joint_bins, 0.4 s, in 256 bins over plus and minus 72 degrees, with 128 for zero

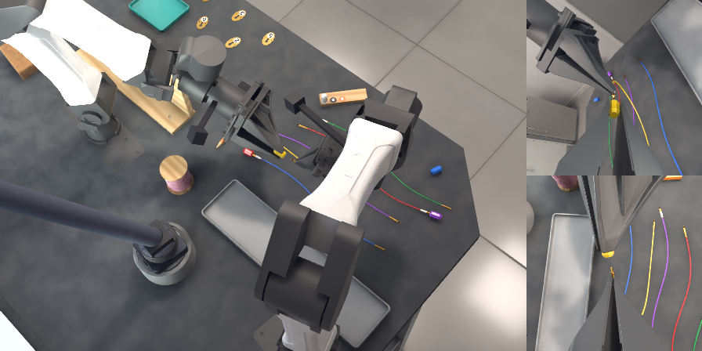R joints 25 0 113 66 59 92, 255 -72 133, -21 48 -85, 92 39 -1, 2. L joints 46 -14 157 -32 68 108, 236 -30 138, 34 -88 -33, -51 12 -85, 11. Camera -44 -473 1073, 22 40 -89, 77 -64 -9

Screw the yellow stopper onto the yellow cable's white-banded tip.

128 129 127 128 128 128 0 128 129 127 128 128 128 30
